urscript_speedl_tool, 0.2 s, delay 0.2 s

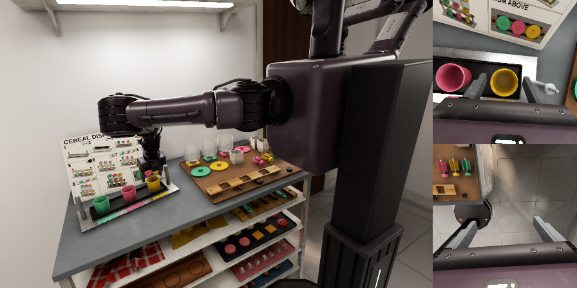R 550 144 1088, 0 100 0, 85 0 52, 110. L -330 466 864, -26 91 34, 79 0 61, 70. Base. Camera 1355, -3 36 93, 100 8 0

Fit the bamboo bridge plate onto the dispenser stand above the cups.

speedl(in_tool([0.000, 0.000, 0.000, 0.00, 0.00, 0.00]), a=5) # right
rq_move(0) # right
speedl(in_tool([0.011, 0.048, -0.213, 0.19, -0.13, -0.47]), a=5) # left
rq_move(78) # left
set_base([0.000, 0.000, 0.00])
